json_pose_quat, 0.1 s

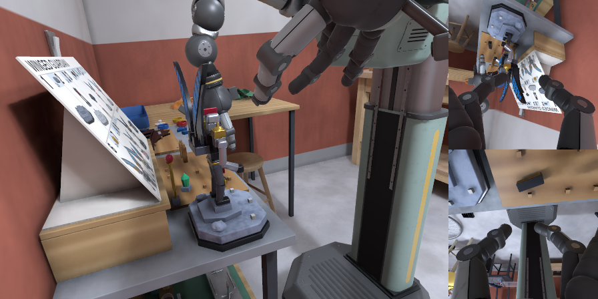R 483 -11 116, -19 7 -98, -7 -100 -6, 31, tips 0 -26 145, 23 103 129, 0 24 146, -23 102 129. L 548 370 303, 26 -61 -75, 92 40 -1, 44, tips 0 32 145, 23 -103 129, 0 -30 147, -23 -102 129. Base. Camera 706 629 345, -29 -89 -34, -94 34 -8
{"right": {"position": [0.483, -0.011, 0.116], "rotation": [0.033, -0.994, 0.032, 0.095], "gripper": 0.031, "thumb": [0.000, -0.026, 0.145], "index": [0.023, 0.103, 0.129], "middle": [0.000, 0.024, 0.146], "ring": [-0.023, 0.102, 0.129]}, "left": {"position": [0.548, 0.370, 0.303], "rotation": [0.293, 0.512, 0.784, -0.195], "gripper": 0.044, "thumb": [0.000, 0.032, 0.145], "index": [0.023, -0.103, 0.129], "middle": [0.000, -0.030, 0.147], "ring": [-0.023, -0.102, 0.129]}, "base": [0.000, 0.000, 0.000]}

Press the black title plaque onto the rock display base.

{"right": {"position": [0.479, -0.019, 0.098], "rotation": [0.008, -0.994, -0.053, 0.093], "gripper": 0.032, "thumb": [0.000, -0.025, 0.145], "index": [0.023, 0.102, 0.129], "middle": [0.000, 0.023, 0.146]}, "left": {"position": [0.547, 0.370, 0.303], "middle": [0.000, -0.029, 0.146], "ring": [-0.023, -0.102, 0.130]}}
